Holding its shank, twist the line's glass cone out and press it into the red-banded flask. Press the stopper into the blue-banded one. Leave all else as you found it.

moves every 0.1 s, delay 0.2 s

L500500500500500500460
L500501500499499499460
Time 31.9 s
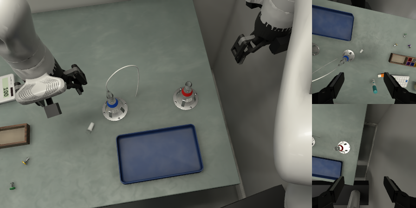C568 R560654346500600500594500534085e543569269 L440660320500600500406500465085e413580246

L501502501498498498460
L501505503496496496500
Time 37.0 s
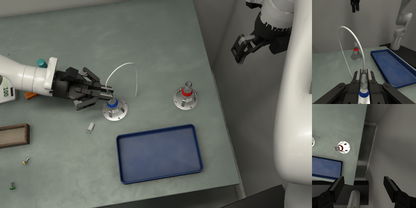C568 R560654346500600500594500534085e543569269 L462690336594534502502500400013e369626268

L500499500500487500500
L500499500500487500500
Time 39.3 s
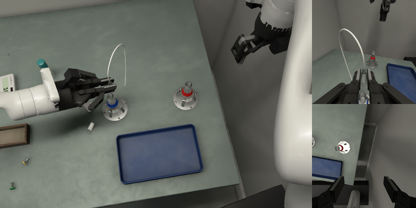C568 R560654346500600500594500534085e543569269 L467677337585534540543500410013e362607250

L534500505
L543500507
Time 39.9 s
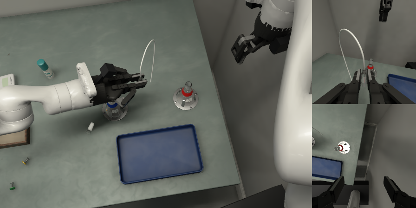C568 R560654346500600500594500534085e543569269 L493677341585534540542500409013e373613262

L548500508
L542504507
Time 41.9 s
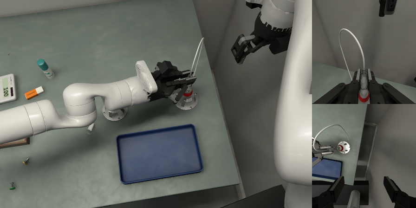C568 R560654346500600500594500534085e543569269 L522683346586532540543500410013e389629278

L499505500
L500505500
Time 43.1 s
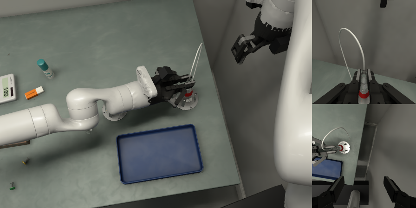C568 R560654346500600500594500534085e543569269 L522690346585533540543500410013e386639281

hold
L499506501500500501500
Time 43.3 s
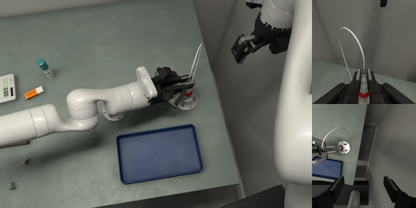C568 R560654346500600500594500534085e543569269 L522690346586532540543500410013e386639281

L498510501499499501500
L497513501
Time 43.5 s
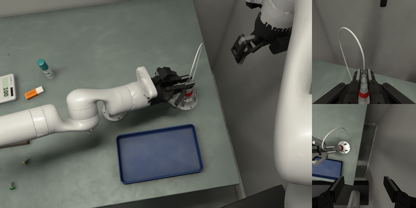C568 R560654346500600500594500534085e543569269 L522690346586532540543500410013e386639281

L496516501498499502500
L496518502
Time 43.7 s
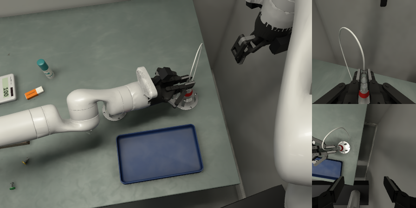C568 R560654346500600500594500534085e543569269 L522690346585532541543500410013e386641281

L496519502
L495519502
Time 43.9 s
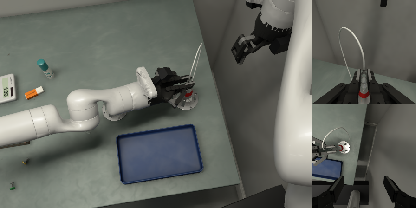C568 R560654346500600500594500534085e543569269 L522690346585532541543500410013e386640281

hold
hold
L496514501
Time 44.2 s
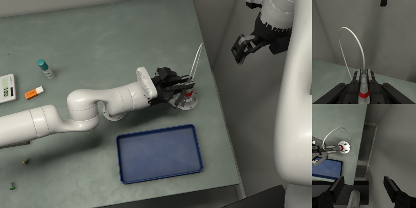C568 R560654346500600500594500534085e543569269 L522690346585532541543500410013e386640281

L497510501499499501500
L498507501
L499504501
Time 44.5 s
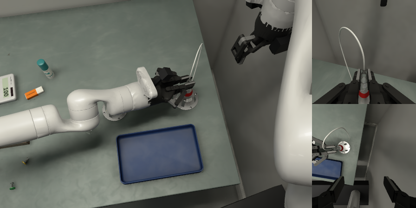C568 R560654346500600500594500534085e543569269 L522690346585532541543500410013e386641281

L499502501500500500500
L500501500
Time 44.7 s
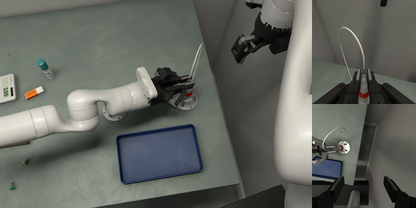C568 R560654346500600500594500534085e543569269 L522690346585532541543500410013e386641281

L500500500
hold
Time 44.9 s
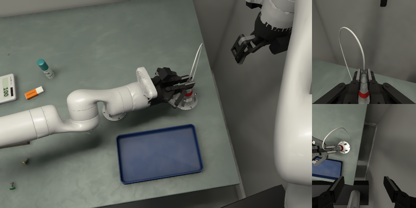C568 R560654346500600500594500534085e543569269 L522690346586532541543500410013e386641281

hold
L500500500500500500529
hold
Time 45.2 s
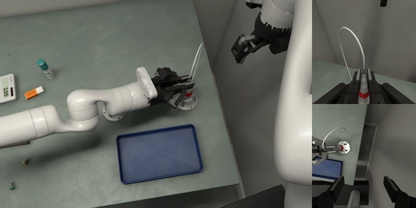C568 R560654346500600500594500534085e543569269 L522690346586532541543500410013e386641281

hold
L499500500
L497499499
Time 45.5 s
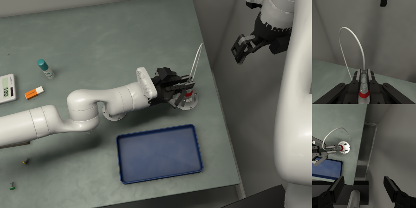C568 R560654346500600500594500534085e543569269 L522691346585532541543500410021e385641281

L494497497
L490493495
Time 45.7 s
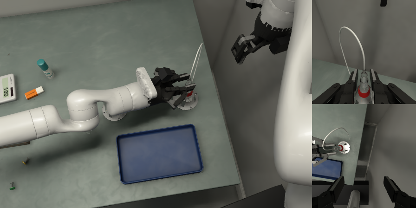C568 R560654346500600500594500534085e543569269 L521691346585532541543500410042e385641281

L485489493
L480483491
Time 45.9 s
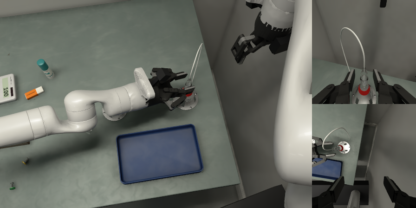C568 R560654346500600500594500534085e543569269 L518689344585532541543500410042e383640280

L477478489
L479476489
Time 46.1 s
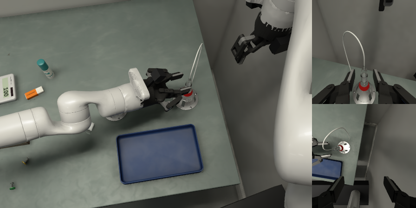C568 R560654346500600500594500534085e543569269 L513684342585532541543500410042e379635277

L482477491e494462480
L487482493e499468484
